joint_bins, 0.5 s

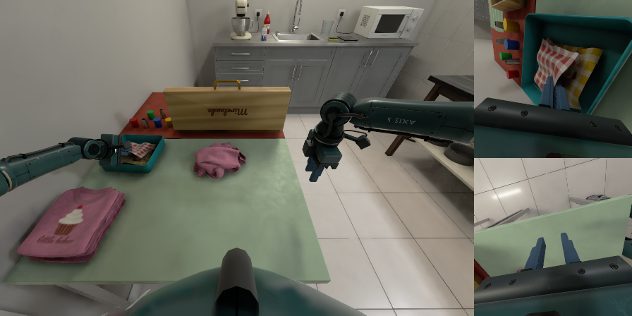R joints 97 46 -107 97 -86 77 -40, 482 -224 942, 0 1 -100, -100 0 0, 30. L joints 70 51 -94 55 87 -21 -86, 676 443 857, 72 -4 -69, -69 5 -72, 3. Torso joints 415. Base. Head 0 43. Camera 112 0 1348, 73 0 -68, 0 -100 0

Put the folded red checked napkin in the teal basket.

128 128 128 128 128 128 128 70 129 128 125 129 130 106 130 8 128 128 128 128 128 128
